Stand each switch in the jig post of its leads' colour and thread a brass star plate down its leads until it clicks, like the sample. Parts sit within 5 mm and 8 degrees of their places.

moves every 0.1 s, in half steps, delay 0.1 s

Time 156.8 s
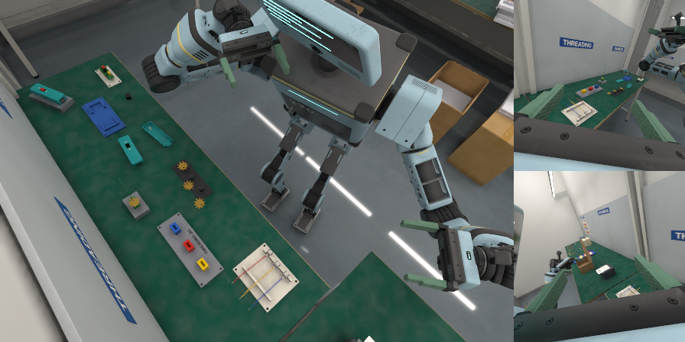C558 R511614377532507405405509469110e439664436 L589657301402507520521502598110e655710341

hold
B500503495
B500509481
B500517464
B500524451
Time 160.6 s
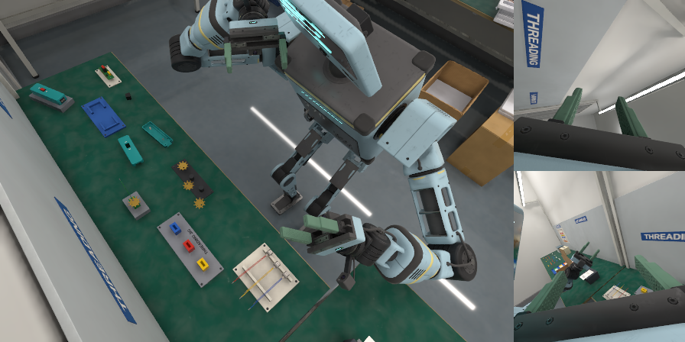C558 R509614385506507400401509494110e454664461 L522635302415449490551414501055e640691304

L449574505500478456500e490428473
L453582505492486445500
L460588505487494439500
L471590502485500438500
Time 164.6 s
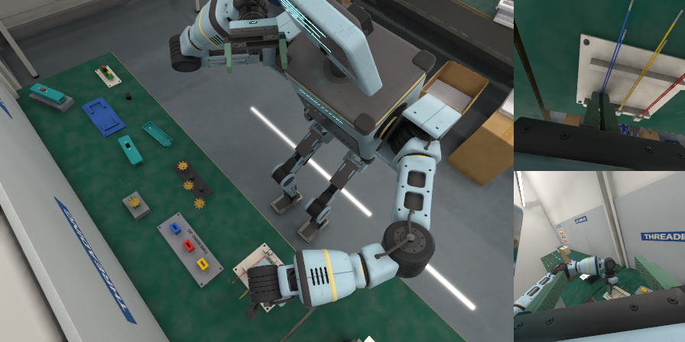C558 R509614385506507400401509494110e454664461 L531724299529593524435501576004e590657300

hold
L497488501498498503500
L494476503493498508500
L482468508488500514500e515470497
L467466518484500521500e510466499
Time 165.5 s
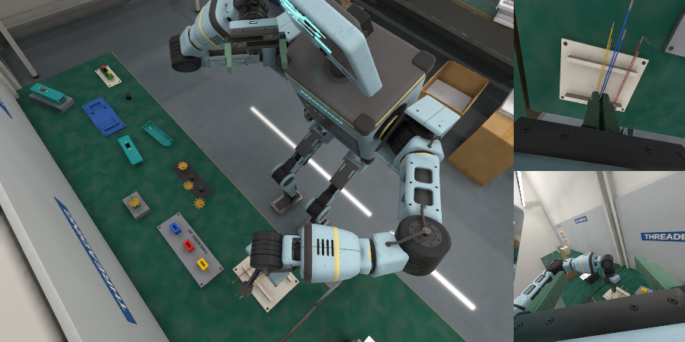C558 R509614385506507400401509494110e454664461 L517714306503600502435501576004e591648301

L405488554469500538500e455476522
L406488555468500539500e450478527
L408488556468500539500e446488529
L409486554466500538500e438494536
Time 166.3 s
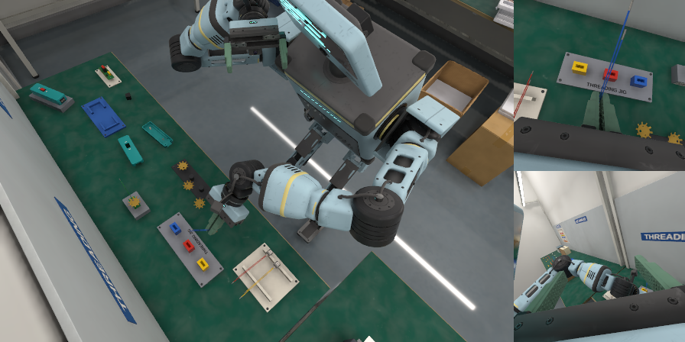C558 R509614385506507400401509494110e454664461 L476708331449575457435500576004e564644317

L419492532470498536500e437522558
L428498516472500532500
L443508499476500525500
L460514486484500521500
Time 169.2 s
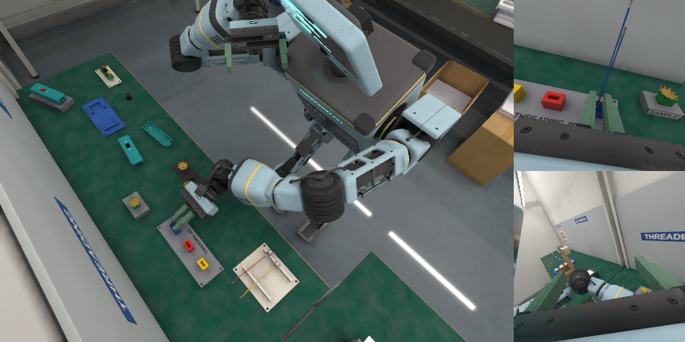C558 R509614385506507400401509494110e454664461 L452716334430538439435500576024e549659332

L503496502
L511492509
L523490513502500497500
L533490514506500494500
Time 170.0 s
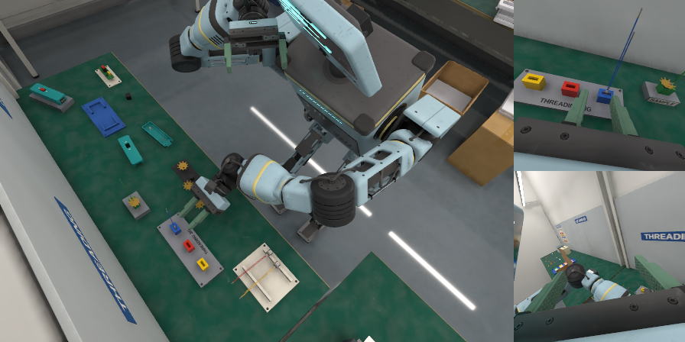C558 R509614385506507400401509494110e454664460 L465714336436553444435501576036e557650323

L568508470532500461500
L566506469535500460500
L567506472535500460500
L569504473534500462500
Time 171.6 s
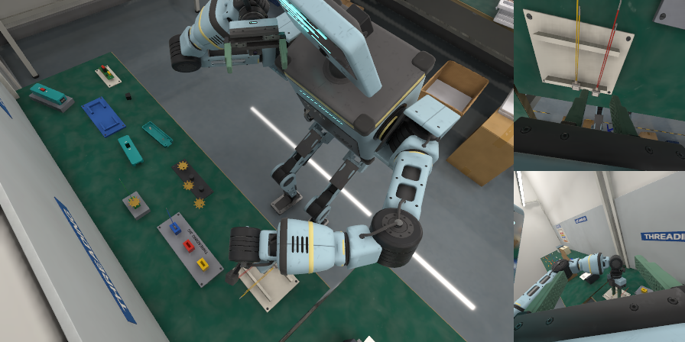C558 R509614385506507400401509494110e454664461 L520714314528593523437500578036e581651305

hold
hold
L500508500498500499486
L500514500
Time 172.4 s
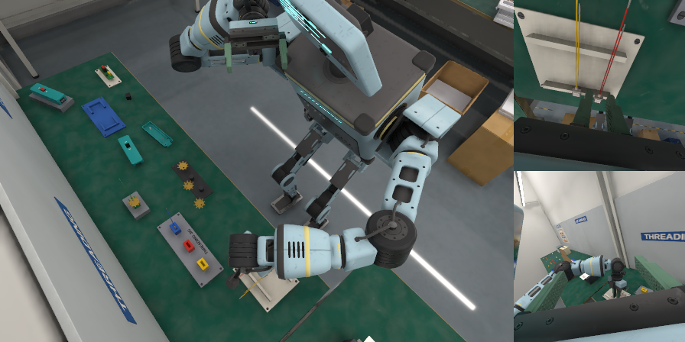C558 R509614385506507400401509494110e454664461 L520721314530593523438501578022e580655305

L500518500
L500510500
L500504500
hold
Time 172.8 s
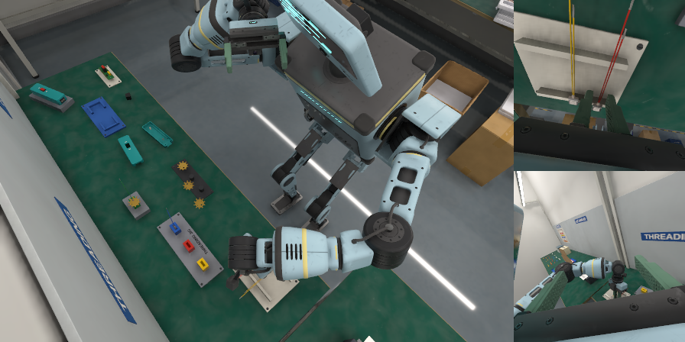C558 R509614385506507400401509494110e454664461 L520724314530593523438501578022e579656305

L500500500500500500478
hold
hold
hold
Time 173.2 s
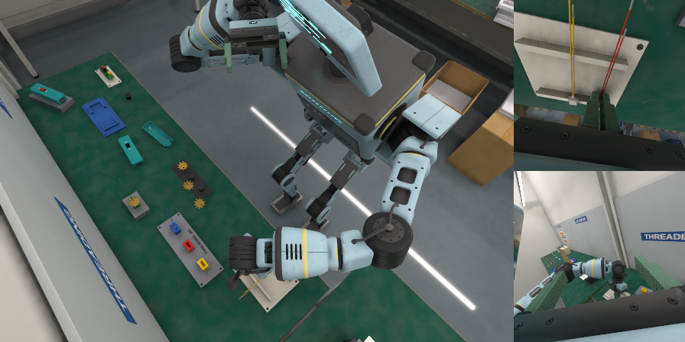C558 R509614385506507400401509494110e454664461 L520724314530593523438501578004e579656305

hold
hold
L498488499496500502500
L496478500493500508500
L487470502489500515500
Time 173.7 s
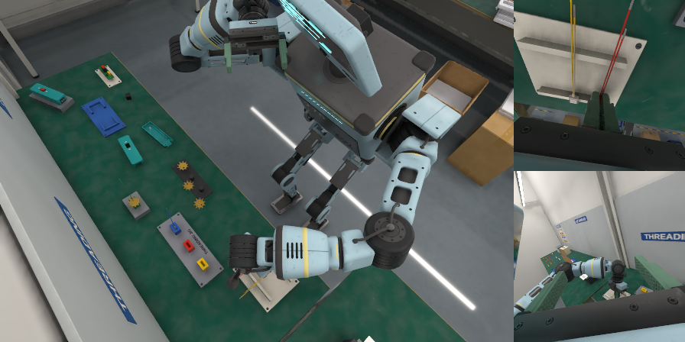C558 R509614385506507400401509494110e454664461 L520721314527594521438501578004e581654304

L476466505484500521500e516466496
L460468509477498528500e512460500
L450476511471498534500e509468501
L440484512469500538500e502474504
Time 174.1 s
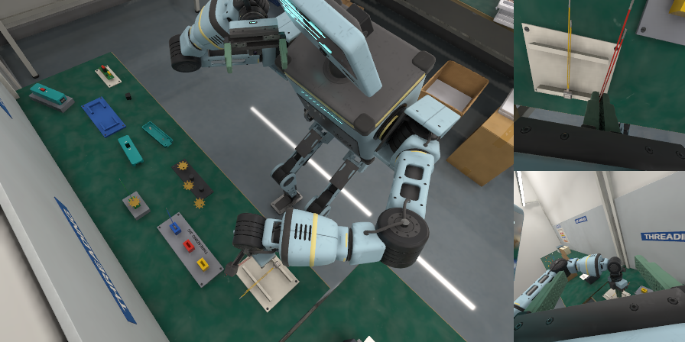C558 R509614385506507400401509494110e454664461 L512715316507600504437501577004e583647304

L436490514469500538500e493478508
L435492516468500539500e487478511
L435490516468498539500e484484512
L437488517469498538500e478488515
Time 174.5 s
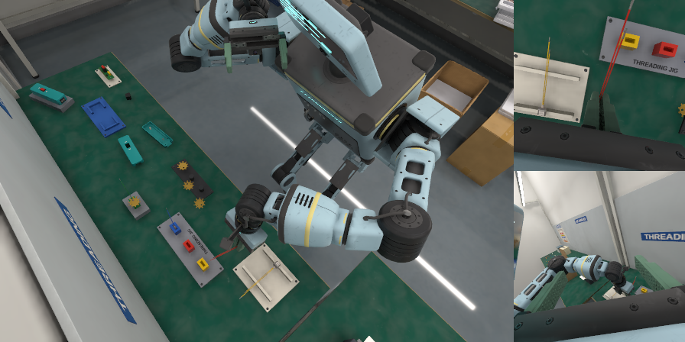C558 R509614385506507400401509494110e454664461 L498713319478595480436502577004e581643306

L437488517469500538500
L434484518468500539500
L437486517468500539500
L438486515468500539500
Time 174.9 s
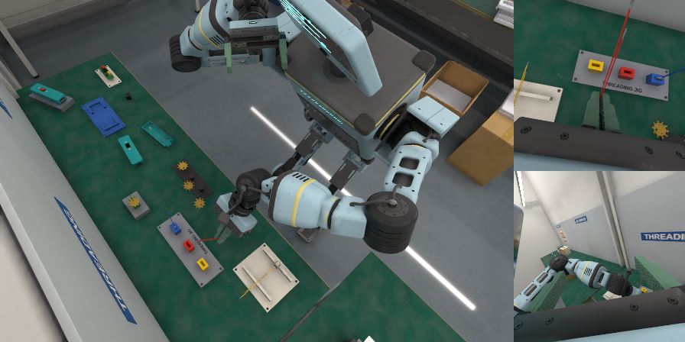C558 R509614385506507400401509494110e454664461 L484710323453578459435501576004e574642310

L437486512469498538500
L441494506472498537500
L445500496474500533500
L454508487478500526500
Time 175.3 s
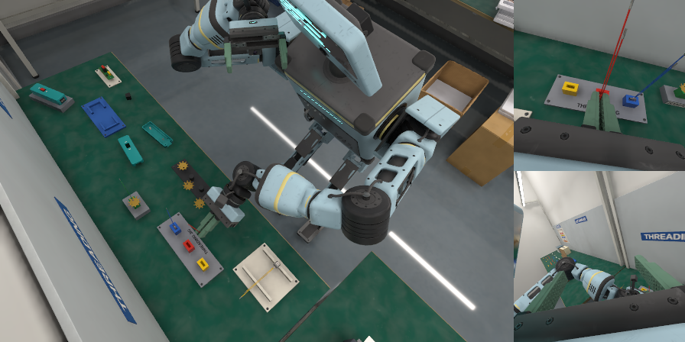C558 R509614385506507400401509494110e454664461 L471709325435552444435500576004e565648316

L464510482484500521500e477524517
L476512482488500514500e484520512
L485508487493500508500
L492504493497500505500
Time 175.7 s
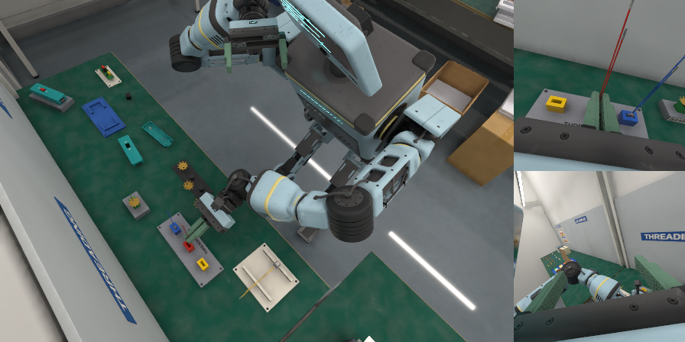C558 R509614385506507400401509494110e454664461 L464711321430539440435500576004e561653318

hold
hold
hold
L501502498499500497500
L499504495
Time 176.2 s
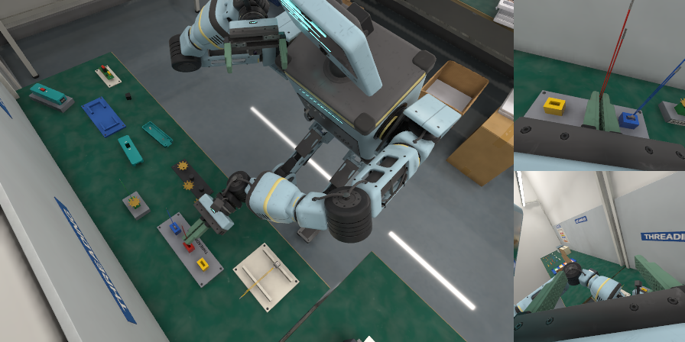C558 R509614385506507400401509494110e454664461 L464711321430538440435500576004e561653318

L498508496
L499510497
L500510500
L500510500
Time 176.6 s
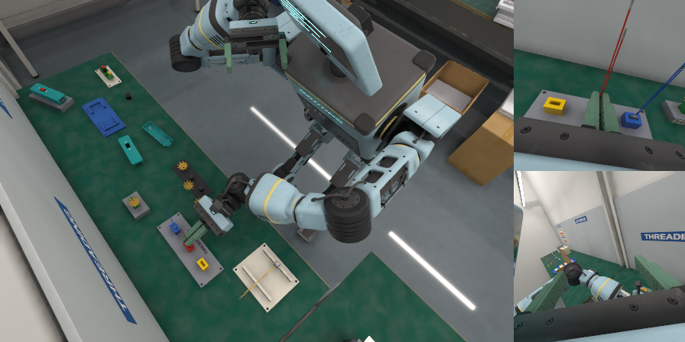C558 R509614385506507400401509494110e454664461 L464713320430538440435500576004e561655319

L500510500
L500512500
L500512500
L500510500
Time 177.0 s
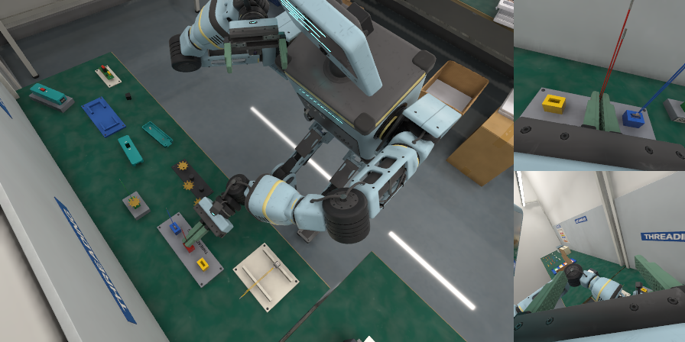C558 R509614385506507400401509494110e454664461 L464715320430538440435500576004e560656319

L500508500
hold
hold
hold
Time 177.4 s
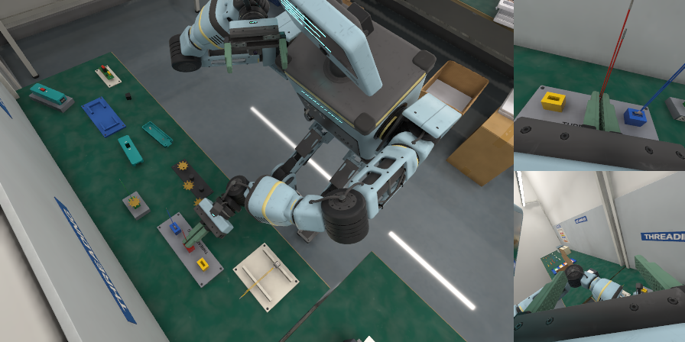C558 R509614385506507400401509494110e454664461 L464716320430538440435500576004e560657319

L500502500500500500520
hold
L500502500
hold
L505498503
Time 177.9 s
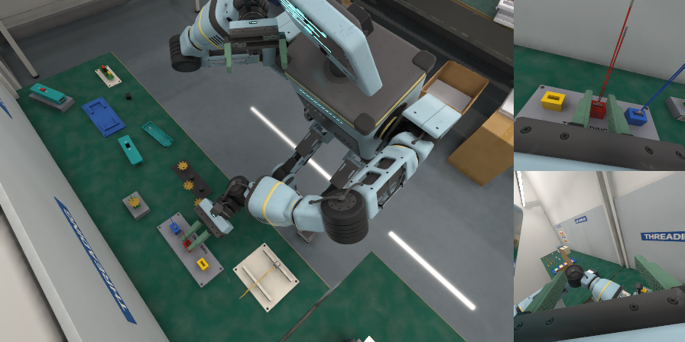C558 R509614385506507400401509494110e454664461 L464717320430538440435500576024e560657319

L511494509
L521490512502500497500
L532488516505500491500
L544490512512500486512
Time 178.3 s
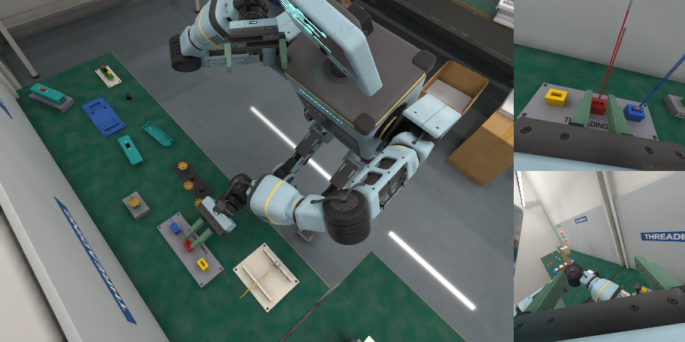C558 R509614385506507400401509494110e454664461 L467715322431540440435501576024e562654317

L552494502519500479500
L556500491523498472500e542460471
Re500498500 L559506481529498466500e548458472
L560508477534500462500
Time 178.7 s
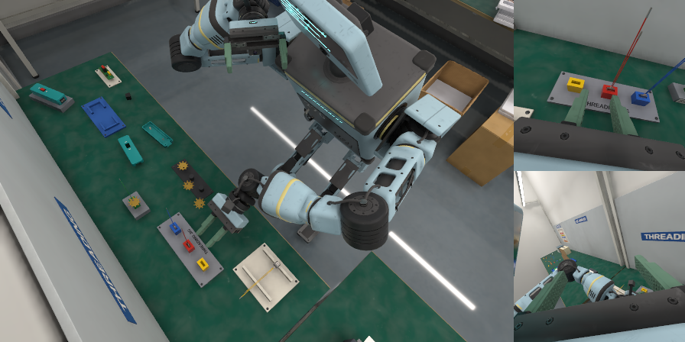C558 R509614385506507400401509494110e454664461 L479714322440560447434501575036e571646311

L560506477535500460500
L561504478534500462500
L563506479534500462500
L562504476535498460500
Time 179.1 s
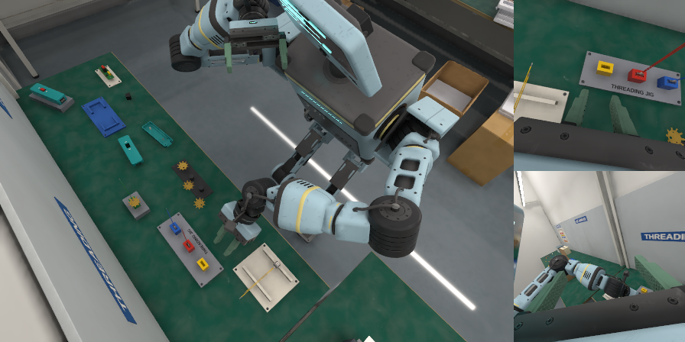C558 R509614385506507400401509494110e454664461 L493716317462586466435501576036e582642306

L563504479535498460500
L565504480535500460500
L565500480534500462500e514508492
L565498480534500462500e507508495
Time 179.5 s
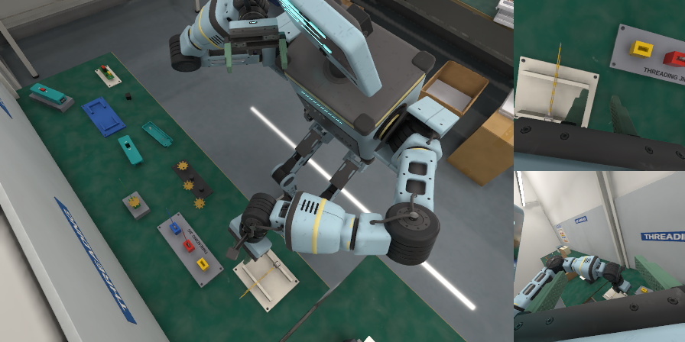C558 R509614385506507400401509494110e454664461 L507716312490599490434501575036e587644303

L563498479534500462500
L559498481533500463500
L553498484528500468500
L539496488521500475500
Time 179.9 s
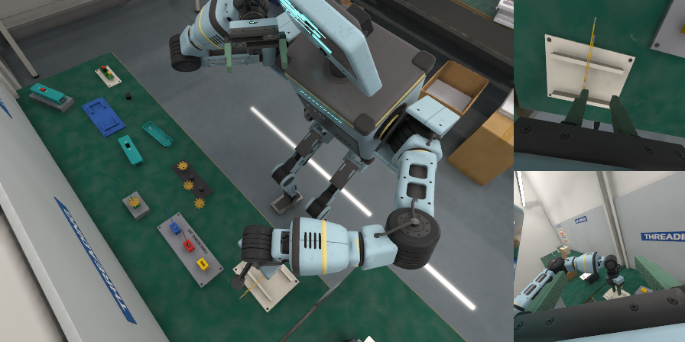C558 R509614385506507400401509494110e454664461 L520715307517597515434500575036e587648302

L526496492514500483500
L516498496509500489500
hold
hold
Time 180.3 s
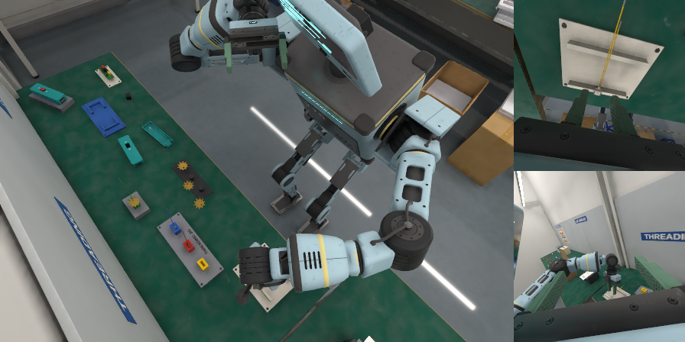C558 R509614385506507400401509494110e454664461 L526715306528593525434500575036e585650303

hold
L498506499500500500486
L498514499
L498524499497500501500e497504501
L500532500e497504501
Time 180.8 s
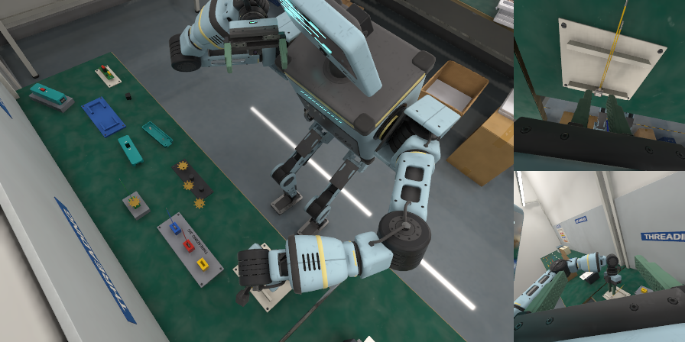C558 R509614385506507400401509494110e454664461 L525717306528593525434500575022e585651303

L500530500
L500526500
L500518500
L500512500
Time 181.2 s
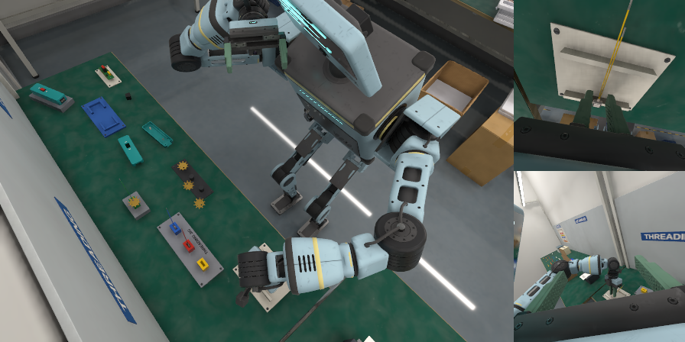C558 R509614385506507400401509494110e454664461 L525723306528593524434501575022e584653303

hold
hold
L500500500500502500478
hold
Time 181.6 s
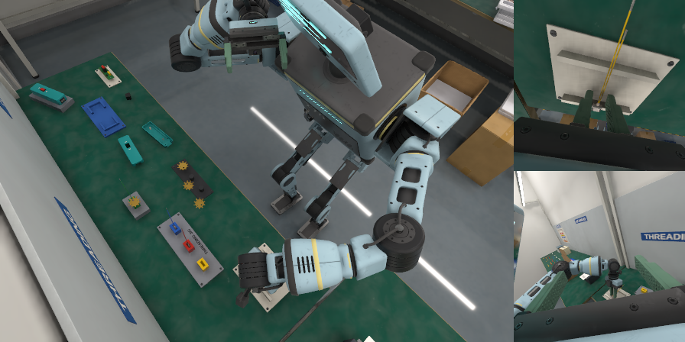C558 R509614385506507400401509494110e454664461 L525724306528593524434501575021e584653303

hold
hold
hold
hold
L497488501498500503500
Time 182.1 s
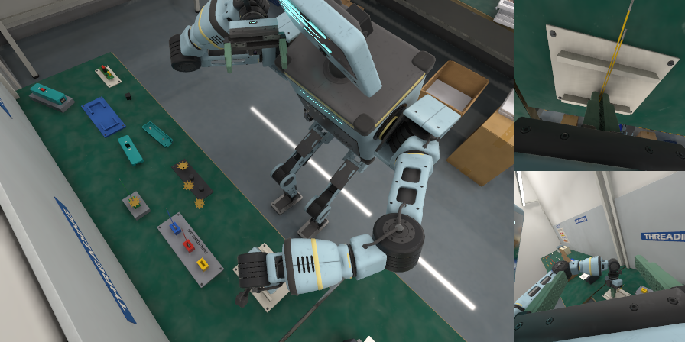C558 R509614385506507400401509494110e454664461 L525724306528593524435501576004e584653303

L496476500493500508500
L488468500488498514500
L478466501484500521500
L466470503477500528500
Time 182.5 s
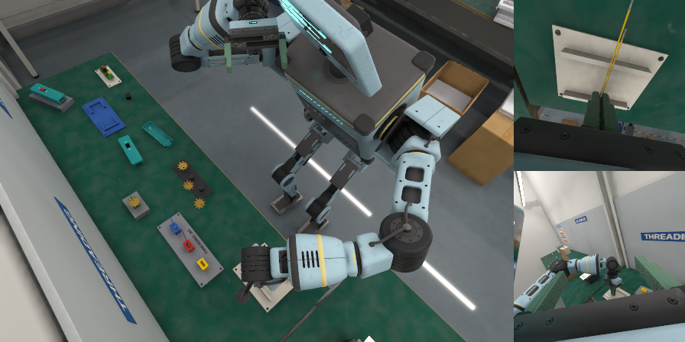C558 R509614385506507400401509494110e454664461 L523719306521596517434501576004e588648302

L457478507472500532500e519466499
L448484510470500536500
L444490509466500538500
L444492509466500538500
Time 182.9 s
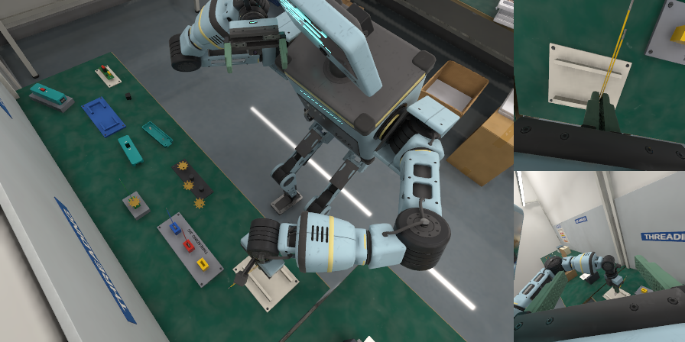C558 R509614385506507400401509494110e454664461 L513714307496600496435501576004e591643302

L444488509468500539500
L446488510469500538500e491482508
L446488510469500538500
L445486512467500537500
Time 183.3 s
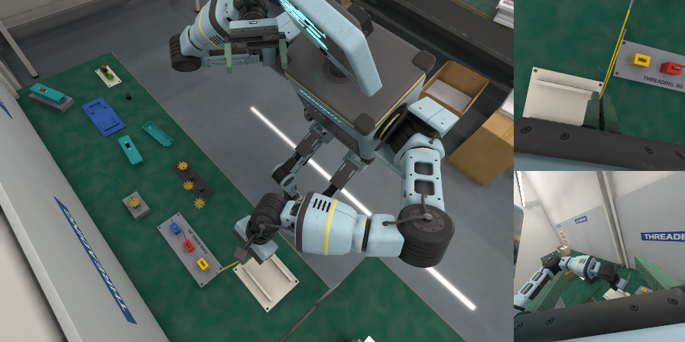C558 R509614385506507400401509494110e454664461 L501712309468590472435500576004e589639303

L446484510467500537500
L446486510468500539500
L447488509469500538500
L449492501470500536500
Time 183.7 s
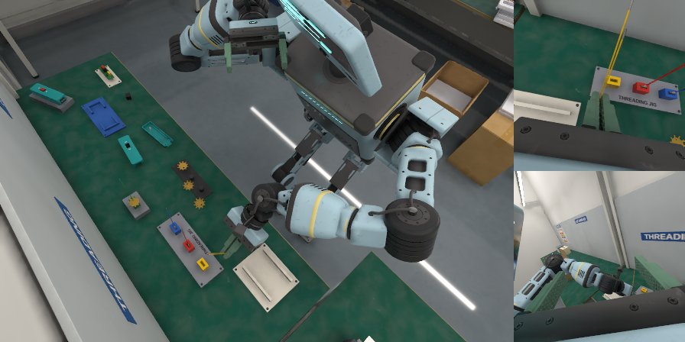C558 R509614385506507400401509494110e454664461 L489709312445568452435500576004e582643306

L451498493472500532500
L458506485478500526500
L465512480482500520500
L475512483488500514500
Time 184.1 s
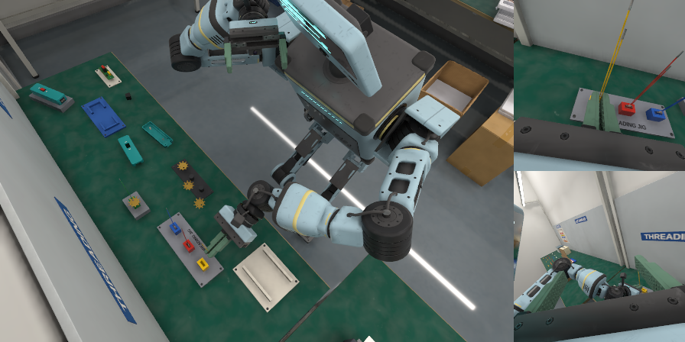C558 R509614385506507400401509494110e454664461 L479709310432545442435499576004e575651308

L484508488492500509500e491514504
L492504493e493500505
Le500500500
hold
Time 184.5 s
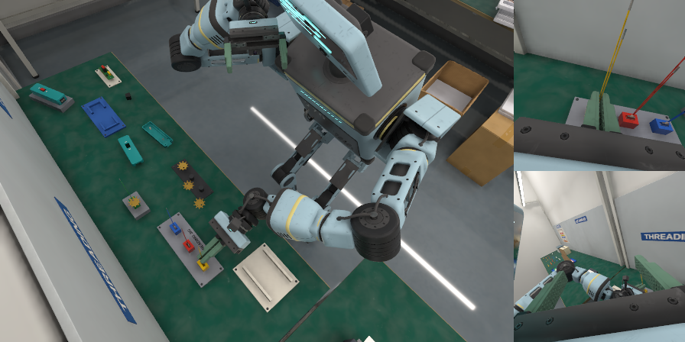C558 R509614385506507400401509494110e454664461 L476711308430538440435500576004e574653308

hold
hold
L499504497
L499506495497500501500
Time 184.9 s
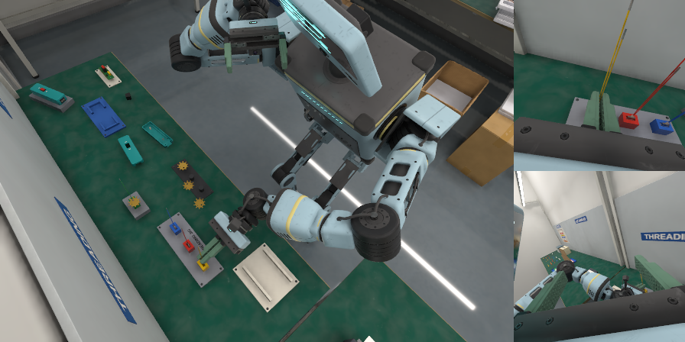C558 R509614385506507400401509494110e454664461 L476711308430538440435500576004e574653308

L498510496
L498510499
L500510500
L500510500
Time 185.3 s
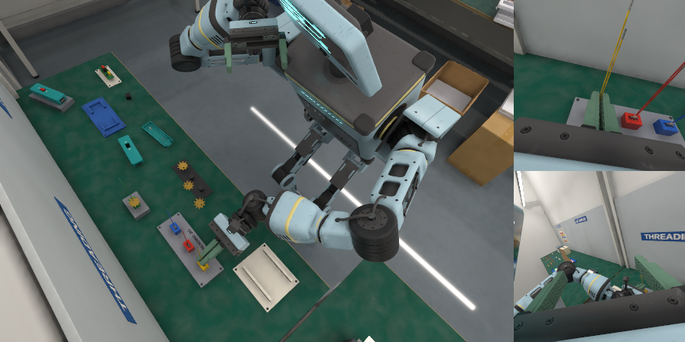C558 R509614385506507400401509494110e454664461 L475713307430537439435500576004e573655308

L500512500
L501512498
L500510500
L500510500
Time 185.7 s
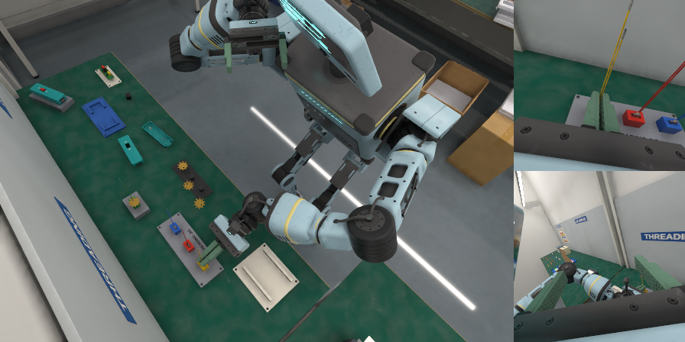C558 R509614385506507400401509494110e454664461 L475715307429537439435500576004e573656309

hold
hold
R492510486498504508460 L500502500501500498520
R483524469497508517460 L502502501
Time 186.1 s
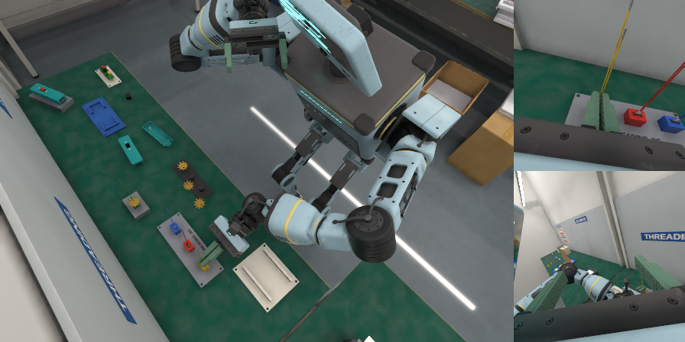C558 R508614385506507400401509495109e454664461 L475716307430537439435500576004e573657309

R471546454494508531460 L508498507
R459564447491506543460 L516492512
R450578455492500551472 L529484510
R446586466494494554500e508572583 L544480507501502498500e533472482
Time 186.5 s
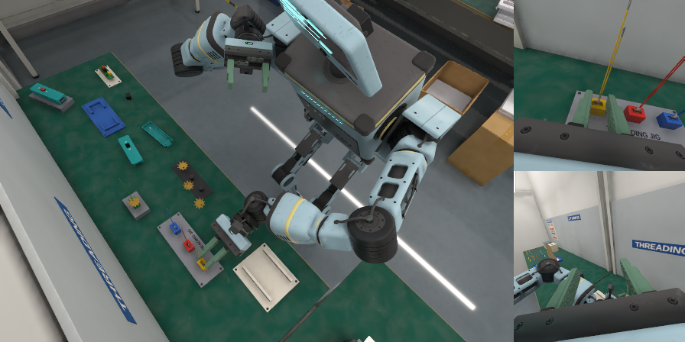C558 R501625375500503400402482499051e455678466 L478715309430537439435500576024e575655307

R446588485502486549500e507542608 L561476494503506495500
R451584504508482542500e509506613 L574474480504508493500
R450578519517480531500e509482609 L583474465507508492500
R451570529523480520500e512470592 L585474452508508491500e620480468
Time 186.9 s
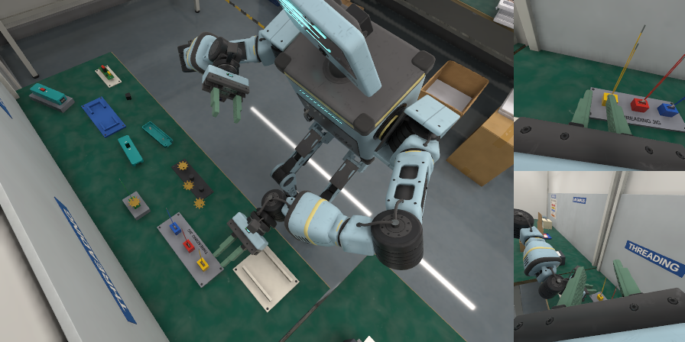C558 R490645373510508401415449487045e457681489 L492710306429541444438501579024e592648300

R450562538523482509500e516474581 L586476446507510488500e633492473
R453556545518484497500e521486572 L586476446507510488500e636500481
R457552547511484485500e526502568 L586476446508510491500e636508495
R458548545502486473500 L583474448508510491500e630516503
